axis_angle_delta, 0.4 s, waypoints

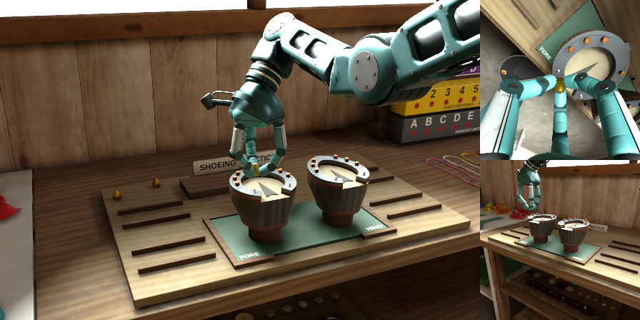R 615 46 1062, 0 0 -100, 25 -97 0, 11, tips 0 -15 151, 12 7 151, -11 6 150. Base. Camera -93 467 1417, 81 -44 -38, -48 -88 0

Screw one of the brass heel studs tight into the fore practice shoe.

position: 0.0 0.3 0.2; rotation: 0.00 0.02 1.00 3.7; gripper: 0.0; thumb: 0.0 1.9 -1.1; index: -2.4 -1.4 -1.7; middle: 2.3 -1.3 -1.7
